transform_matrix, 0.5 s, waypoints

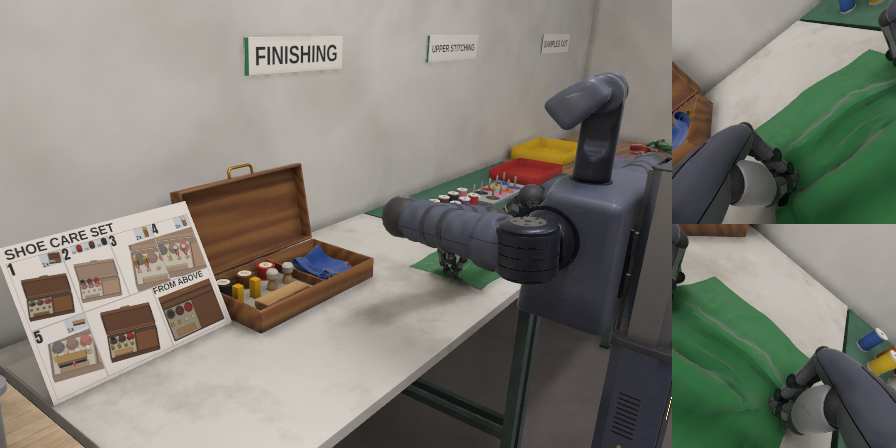R 438 -384 15, 2 9 -100, 99 16 3, 0, tips 14 41 124, 23 43 123, 6 46 124, -10 43 56, -22 42 51. L 428 -193 16, 3 -9 -100, -100 6 -4, 0, tips 16 -43 124, 24 -47 125, 6 -51 125, -10 -43 56, -22 -42 51. Base. Camera -308 1199 680, 61 -72 -33, -76 -65 3
right matrix: -0.159 0.987 0.018 0.438 0.984 0.156 0.088 -0.384 0.084 0.031 -0.996 0.015; gripper: 0.000; thumb: 0.014 0.041 0.124; index: 0.023 0.043 0.123; middle: 0.006 0.046 0.124; ring: -0.010 0.043 0.056; little: -0.022 0.042 0.051
left matrix: -0.061 -0.998 0.030 0.428 -0.994 0.058 -0.093 -0.193 0.091 -0.036 -0.995 0.016; gripper: 0.000; thumb: 0.016 -0.043 0.124; index: 0.024 -0.047 0.125; middle: 0.006 -0.051 0.125; ring: -0.010 -0.043 0.056; little: -0.022 -0.042 0.051
base: 0.000 0.000 0.000

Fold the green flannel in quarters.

right matrix: -0.156 0.988 0.015 0.439 0.984 0.154 0.086 -0.385 0.083 0.028 -0.996 0.014; thumb: 0.020 0.077 0.104; index: 0.017 0.030 0.116; middle: 0.003 0.030 0.114; little: -0.021 0.041 0.052
left matrix: -0.058 -0.998 0.018 0.429 -0.995 0.056 -0.087 -0.194 0.086 -0.023 -0.996 0.015; thumb: 0.020 -0.079 0.103; index: 0.018 -0.031 0.117; middle: 0.004 -0.032 0.114
